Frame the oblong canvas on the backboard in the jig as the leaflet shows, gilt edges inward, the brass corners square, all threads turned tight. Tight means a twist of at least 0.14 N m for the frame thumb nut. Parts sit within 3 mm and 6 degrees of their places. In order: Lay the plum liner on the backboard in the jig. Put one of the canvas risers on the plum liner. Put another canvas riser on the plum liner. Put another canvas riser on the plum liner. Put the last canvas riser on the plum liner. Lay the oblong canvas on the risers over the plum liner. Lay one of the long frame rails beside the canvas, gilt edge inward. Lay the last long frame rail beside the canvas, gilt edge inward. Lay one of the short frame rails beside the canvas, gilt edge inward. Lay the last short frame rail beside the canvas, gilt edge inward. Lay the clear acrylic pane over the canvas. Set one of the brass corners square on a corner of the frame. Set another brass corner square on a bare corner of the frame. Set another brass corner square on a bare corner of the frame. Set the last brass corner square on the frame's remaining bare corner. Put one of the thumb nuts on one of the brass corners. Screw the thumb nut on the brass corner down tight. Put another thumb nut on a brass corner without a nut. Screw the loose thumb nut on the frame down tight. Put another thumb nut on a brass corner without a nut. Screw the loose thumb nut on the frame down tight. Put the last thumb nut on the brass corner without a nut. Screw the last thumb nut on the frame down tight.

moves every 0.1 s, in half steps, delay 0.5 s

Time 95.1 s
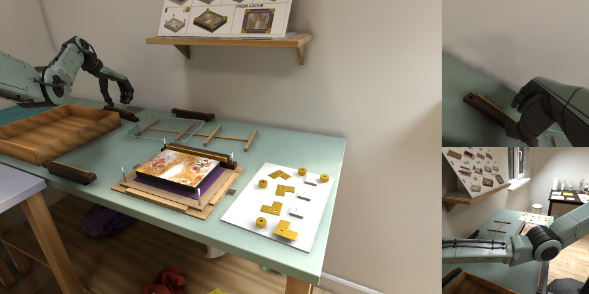C527 R385586530500600500562500579036t519529649i527583650m505584650r484584645e382541419

R500536500
R500528500
R501516498
R500504500
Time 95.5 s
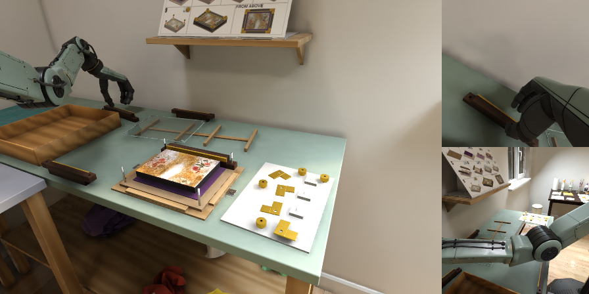C527 R385587530500600500562500579036t519529649i527584650m505584650r484584645e383541419

hold
hold
Rt500503500i500499500m500498500r500498500
Rt500506500i500495500m500495500r500495500
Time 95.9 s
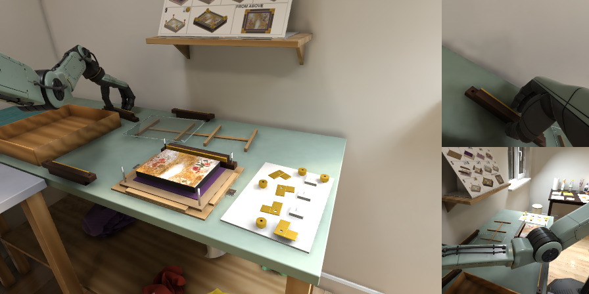C527 R385594530500600500562500579036t519529649i527584650m505584650r484584645e383543418

Rm500495500r500495500
Rt500505500i500495500m500495500r500495500
Rt500505500i500495500m500495500r500495500
Ri500495500m500495500r500495500
Rt500500499i500495500m500495500r500495500
Rt500504499i500499500m500499500r500495500
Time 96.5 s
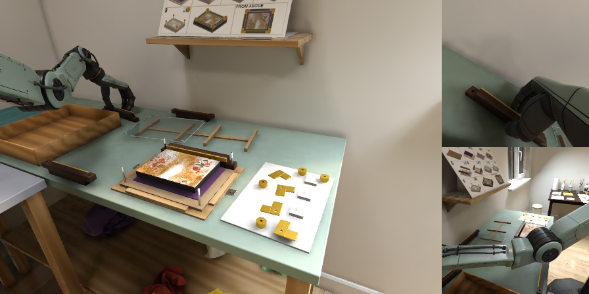C527 R385594530500600500562500579031t519531649i527582650m505582650r484582645e383543419

Rt501512497i500496499m500498499r500498499
Rt502520494i500493497m500497498r500498499
R500498500t502521494i500491497m500496498r500497499
R500480500i500489497m500494498r500497499
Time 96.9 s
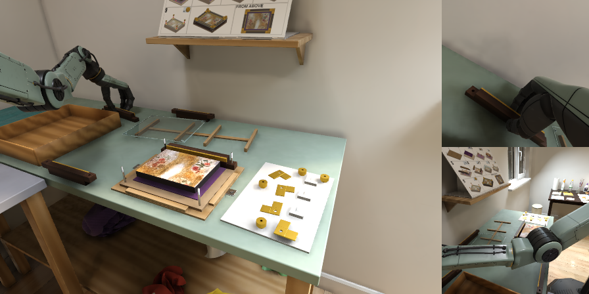C527 R385594530500600500562500579020t519536649i527575650m505575650r484575646e383543419

R501458498i500488496
R507438486500498500500
R514428471t500518494
R523442458500498500500
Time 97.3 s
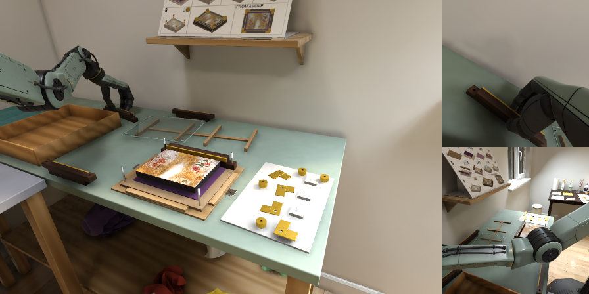C527 R385594530500600500562500579017t520539648i527575650m505574650r484574646e383543419

R529460447
R534474437498498499500
R538484429498496499500
R542492420
